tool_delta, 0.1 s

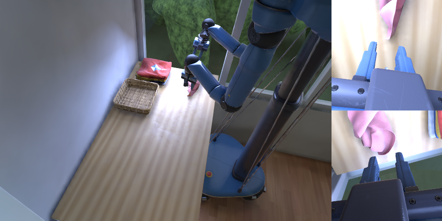R 224 859 1223, -19 98 -6, -95 -17 26, 31. L 172 926 1023, 6 97 22, 86 6 -50, 34. Base. Camera 1036, 2 75 66, 100 -3 0

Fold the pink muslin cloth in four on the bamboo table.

R500500500 L493500516494506512500 B500500500
